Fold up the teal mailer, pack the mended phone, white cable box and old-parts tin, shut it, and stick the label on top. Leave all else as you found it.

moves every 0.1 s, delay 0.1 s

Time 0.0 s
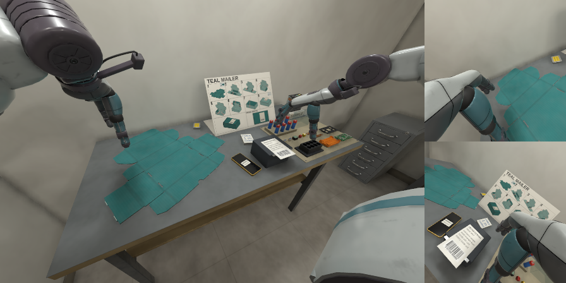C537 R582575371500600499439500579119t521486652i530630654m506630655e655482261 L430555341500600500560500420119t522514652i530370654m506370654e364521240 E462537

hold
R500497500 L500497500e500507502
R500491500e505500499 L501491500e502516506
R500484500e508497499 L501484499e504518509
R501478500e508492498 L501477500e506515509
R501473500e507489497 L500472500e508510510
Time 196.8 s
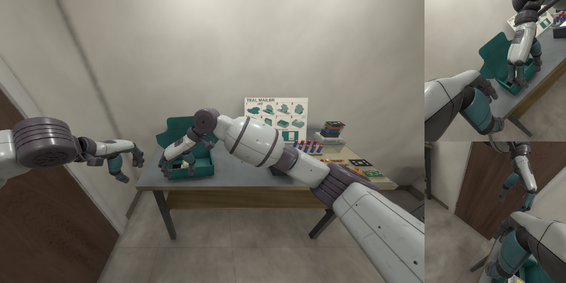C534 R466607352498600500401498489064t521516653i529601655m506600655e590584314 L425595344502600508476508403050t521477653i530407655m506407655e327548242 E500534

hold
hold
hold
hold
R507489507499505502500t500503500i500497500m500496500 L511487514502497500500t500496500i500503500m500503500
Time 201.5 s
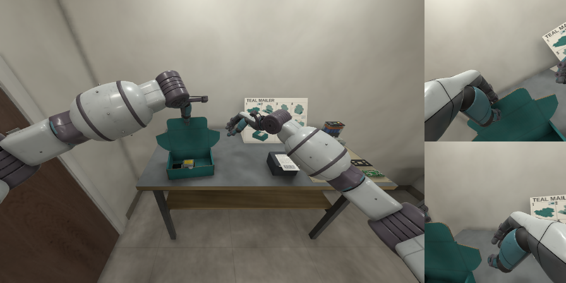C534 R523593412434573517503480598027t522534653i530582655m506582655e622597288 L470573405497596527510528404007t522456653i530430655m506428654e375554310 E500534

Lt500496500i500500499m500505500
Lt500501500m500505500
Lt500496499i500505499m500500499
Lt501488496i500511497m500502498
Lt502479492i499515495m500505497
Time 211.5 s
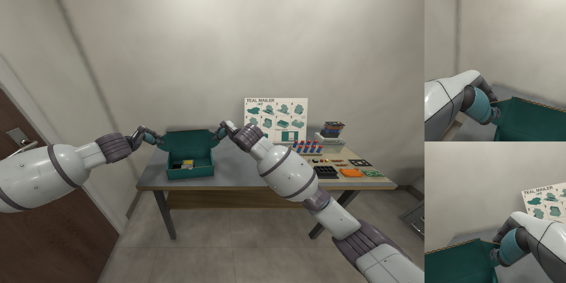C534 R504598405439569539537481591000t521547653i530564654m505567654e603616287 L436598397552569551556519419000t521453653i529436654m506434655e341571266 E500534

R493504489499515503500e478517497 L509503491500485497500
R491505487499517504500e471521497 L511504490500483496500m500509496
R489505487500518504500e466521498 L513504491501482496500
R487505488499519504500e462518500 L515504492500481496500
R486505489499519504500e459515502 L517505493500481496500
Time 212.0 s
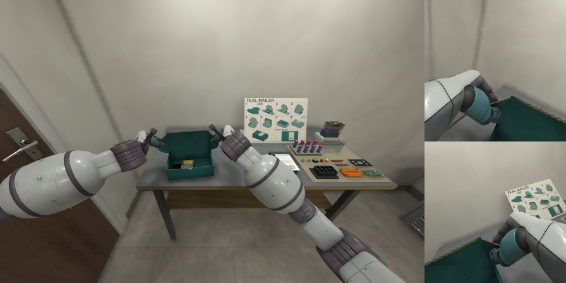C534 R502599400447565554561485578000t521547653i530566655m505565654e592625285 L439598393540565565577515438000t521453653i529435654m505435655e346579272 E500534

R486505491500517503500e462512502 L516505495501483497500
R486506492500513502500 L515505496501487498500
R487506493501508501500t500514495m501497499 L513506497502492499500m501505497
R489507493503503500500 L511507497503497500500
R491510492505500500500 L510509496505500501500
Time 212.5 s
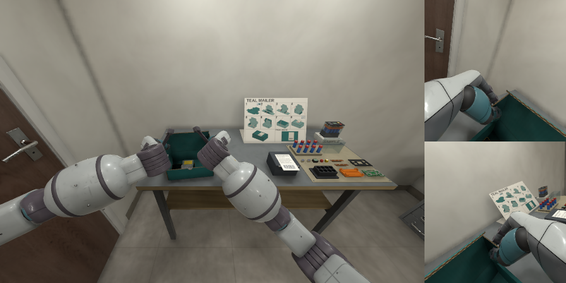C534 R498600396460562568581489558000t523548653i530569655m506563653e576631285 L443600390524561575592512461000t523453653i529433655m506438654e358588282 E500534

R492513491508499501500 L509512493508501502500m500503499
R494517489510498501500 L508515491510502502500
R495519489511498501500e514513477 L507518491510502502500t499485494
R495520490511498501500e513511477 L506519492510502502500e499510490
R495522491511498501500e511511477 L505521493511502502500e499510490
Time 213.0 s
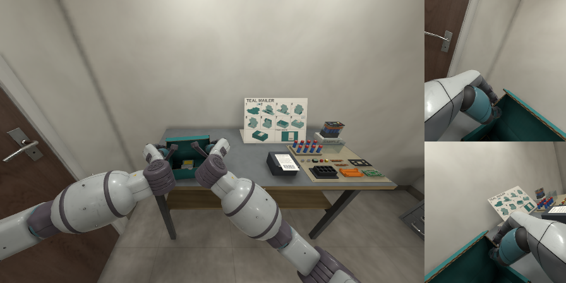C534 R497604391461549578582480554000t524548653i530571656m506563653e580637277 L445604386522548585592520465000t524452653i529430655m506437654e358594279 E500534

R495523492511498501500e510511477 L505522494511502502500
R496524494512498501500e509511477 L505522495512502502500t498486495
R495519496510498501500e506508483 L505518497510502502500
R495513499 L504512500
hold
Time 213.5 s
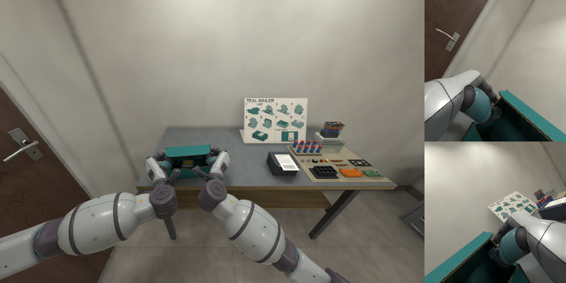C534 R498611387460530587583471548000t524548652i530571656m506564653e585642265 L446611382521529593591529471000t524453653i529430655m506437654e359600274 E500534

R495505502
hold
Rt499507498i500491497m500498499 Lt498493498i500508498m500501499
Rt500499500i500499500m500499500 Lt501500500i500501500m500501500
R495505502499498499500i500501500m500501500 Lt500501500i500499500m500499500
hold
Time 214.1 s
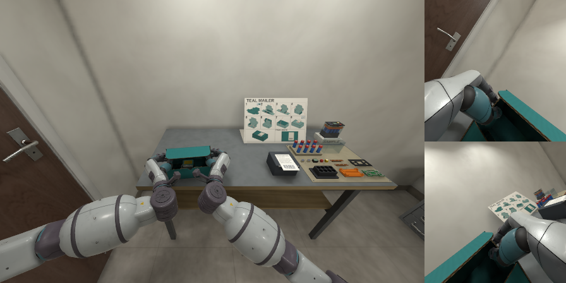C534 R497612387459529587582471548001t525547653i530574657m506564654e585643264 L446612381521528594591530471001t524454653i529428656m506437655e359601273 E500534

Rt499499500i500499499m500502500 L502502502t499501499i500500499m500499499
Ri500499499 Lt499501500m500499500
Rt499495500i500502499m500506500 Lt499505500i500497499m500494500
Rt498491500i500506498m500511500 Lt499509500i500495498m500488500
R499501500t498488500i500508497m500511500 Lt498511500i501492498m501481499
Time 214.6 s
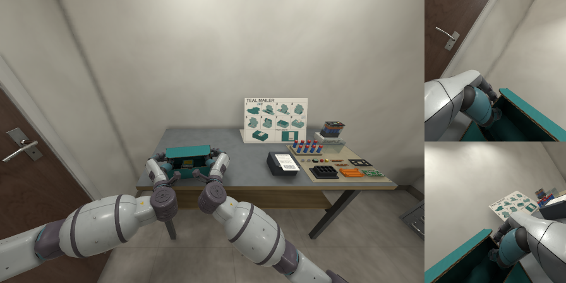C534 R497613387459529586582470549009t524544653i530578656m506569654e585642264 L447612381522529593591530470009t523457653i529424655m506432654e359601273 E500534

Rt498487501i500509497m500515501 Lt499512500i501489498m500483500
Ri500507498m500510501 Li501490499m500491501
Rt499496500i500503500 Li501495500
Ri500498501 Lt499500500i500501501
Li500503501
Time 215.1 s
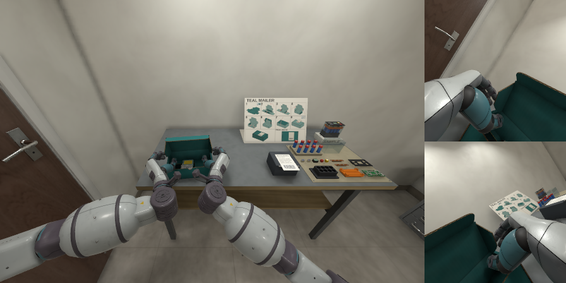C534 R497613387458529586582470550036t522530653i530588653m506585655e585642264 L447612381522529593590530469037t522470653i530411653m506415655e359601273 E500534

R501500500i500497501 L499500500i500503501
R502500500 L497500500
R503500501 L496500499
R504500501i500498500 L496500499
Ri500499500
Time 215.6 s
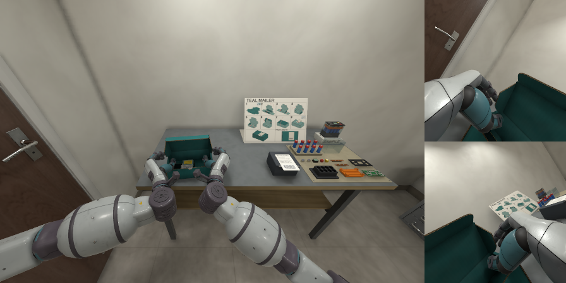C534 R498613387458529586582470550034t522531653i530585655m506585655e586642264 L445612381522529593590530469034t521469653i530415655m506415655e358600272 E500534

R502501500 L499500500
Ri500501500
hold
hold
R503499486 L501500486
R505499473e511504484 L502499472e493500489
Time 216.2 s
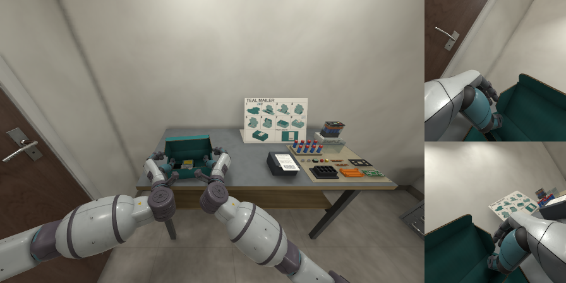C534 R498613387458529586582470550034t522531653i530585655m506585655e586642264 L445612381522529593590530469034t521469653i530415655m506415655e357600272 E500534

R508497466e514504481 L501498466e492503485
R510496469e515502482 L497497468e492508478
R518495481e520498485 L487496476e487501475
R526492492e525493490 L476493485e480487477
R532490497e529490492 L470490490e476478479
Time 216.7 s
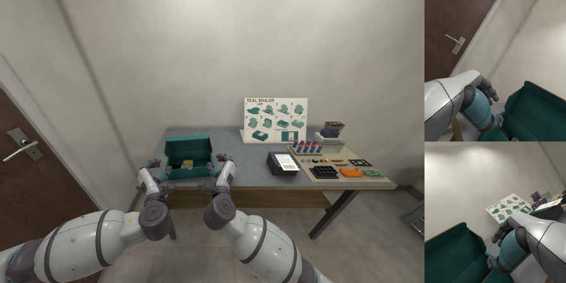C534 R503612373458530586582470550034t522531653i530585655m506585655e594644255 L443611366522530593590530469034t521469653i530415655m506415655e353602263 E500534

R530491498e527490493 L472491491e478477480
R519493499 L482494494
hold
hold
hold
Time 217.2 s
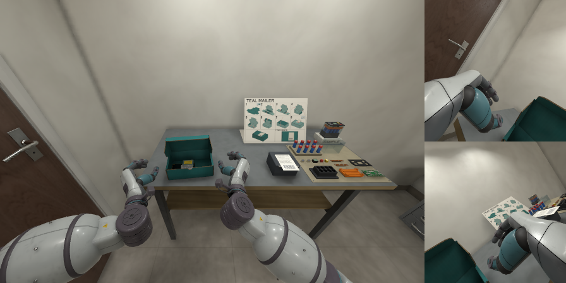C534 R515608372458529586581470550034t522531653i530585655m506585655e604640252 L432607363522529593590530469034t521469653i530415655m506415655e344593255 E500534

hold
hold
L500499499
hold
hold
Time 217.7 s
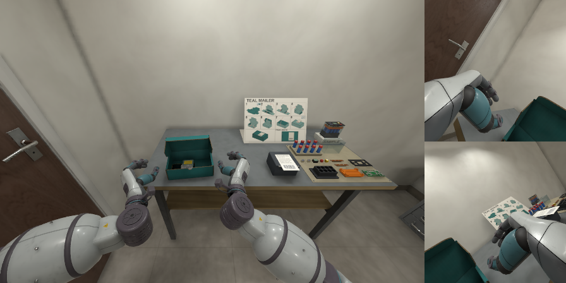C534 R515608372458529586582470550034t522531653i530585655m506585655e604640252 L432607363522529593590530469034t521469653i530415655m506415655e344593255 E500534

hold
R502498506497494495500t500496500i500504500m500504500 L500491501495503504500t500504501i500496500m500496500
R504495512494489491500t500493500i500507500m500508500 L501483502489506508500t500508501i500493500m500493500
R506492515493487489500t500490500i500510500m500510500e535467521 L502478502487508510500t500507500i500493500m500493500
R505494515493486488500e535463522 L502479501487508511500
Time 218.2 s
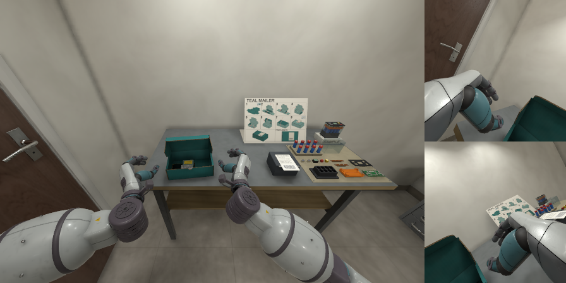C534 R516607375453538580574467559044t521526653i530590655m506591655e610635254 L432603363524540588586533462044t521474654i530410655m506410655e342589255 E500534

R504493515493486488500e534461522 L502480501487507511500
R504493515492486488500 L502480502486507511500
R505493516492486488500 L502480502486508510500
R504493516492485488500 L502479502487508510500
R503493515492485489500 L503480502487508510500e497477508
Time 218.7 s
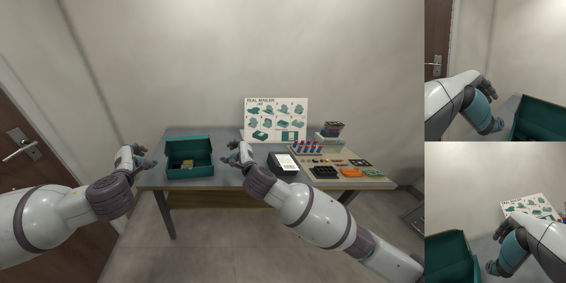C534 R517605382446558561549463579056t521520653i530596655m506596655e625616265 L433594363524564572572538442049t521477653i530407655m506407655e337576256 E500534

R504492515493486489500 L503479502487508511500e498478510
R504493515493486488500 L502480503487507511500e500481512
R503493516492486488500 L503480503487507510500
R503492516492486488500 L504480504486508510500
R503493516493486488500 L506482505486508510500
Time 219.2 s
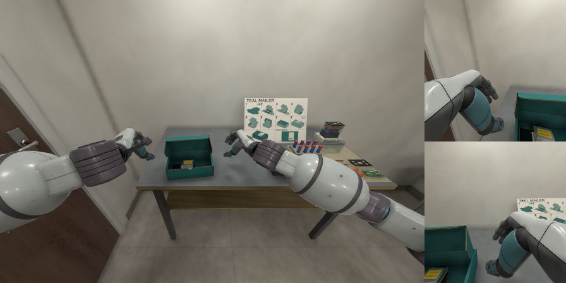C534 R519603389448577538520467592056t521520653i530596655m506596655e634595276 L435584364518584552555535425049t521477653i530407655m506407655e337566263 E500534

R503493516493485489500 L509482507487508510500
R502494516493485489500 L511483510487508510500
R501495517493486489500 L519485516487509509500
R499498517493485489500e490471523 L527487523488509508500e526491545
R497501518494484491500e487476523 L534492530489509506500e533492548
